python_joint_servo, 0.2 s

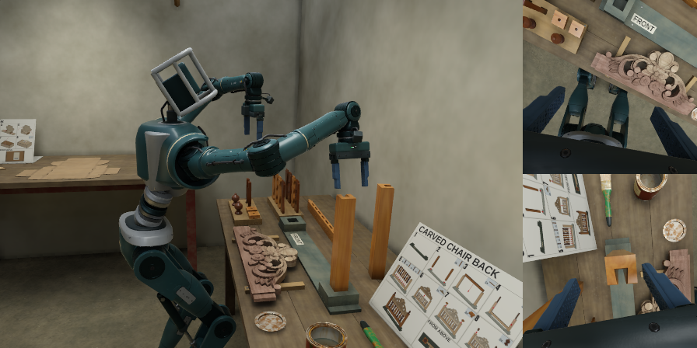R joints 125 69 -105 81 -96 114 104, 429 -526 1089, -3 -25 -97, -99 14 0, 80. L joints 130 16 -91 94 -51 97 -101, 352 9 1153, 0 0 -100, 0 -100 0, 110. Torso joints 342. Base. Camera -289 -1405 1419, 42 87 -27, 90 -43 2
right.servo_j([2.183, 1.210, -1.829, 1.420, -1.674, 1.990, 1.820])
right.gripper.move(0.080)
left.servo_j([2.269, 0.287, -1.593, 1.636, -0.888, 1.694, -1.756])
left.gripper.move(0.110)
torso.move(0.342)
base.move(0.000, 0.000, 0.000)

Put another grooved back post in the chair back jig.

right.servo_j([2.179, 1.120, -1.875, 1.336, -1.653, 1.891, 1.586])
